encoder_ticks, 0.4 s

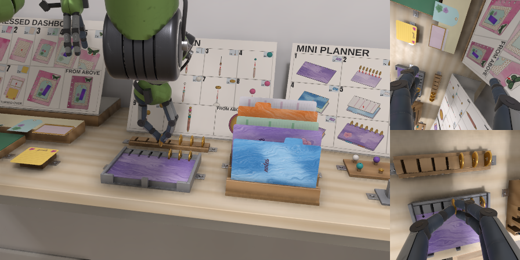R joints -14 9 80 31 -81 91, 520 -76 69, 12 -14 -98, 13 -98 15, 0, tips 0 -7 144, 12 7 146, -12 8 146. L joints -1 19 95 -10 -76 -157, 634 217 247, 0 -9 -100, 93 36 -3, 126, tips 0 75 145, 12 -74 147, -12 -74 147. Torso joints 772. Base. Camera -339 -434 434, 89 28 -35, 31 -95 3
1887,2146,2953,2400,1131,3087,0,0,-7,144,12,7,146,-12,8,146,2036,2263,3124,1931,1179,261,126,0,75,145,12,-74,147,-12,-74,147,772,0,0,2048

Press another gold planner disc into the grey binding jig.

1885,2125,2964,2400,1140,3085,0,0,18,128,12,-15,134,-12,-15,134,2035,2264,3123,1930,1180,261,126,0,75,145,12,-74,147,-12,-74,147,772,0,0,2048
